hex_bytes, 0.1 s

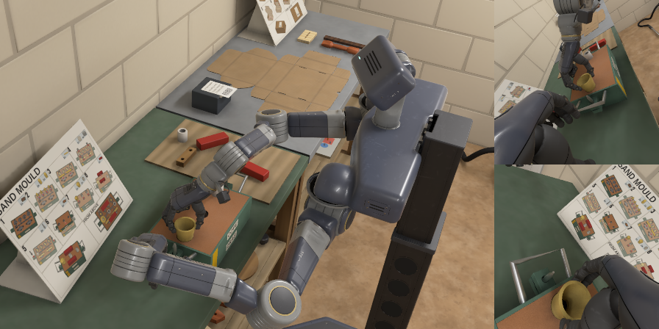R -88 1124 1165, 0 100 -1, -99 0 -14, 46, tips 15 16 124, 24 77 125, 6 77 125, -10 43 56, -22 42 51. L -133 1047 939, 2 98 17, -7 17 -98, 62, tips 15 -8 125, 21 -85 126, 4 -85 126, -13 -86 122, -28 -87 109. Base. Camera 2109, 4 61 79, 100 -7 0

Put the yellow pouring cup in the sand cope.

803800818800800800AB28008008008008008008008008008008008008008008008008008008008008005A4800800800800800800800800800800800800800800800800800800
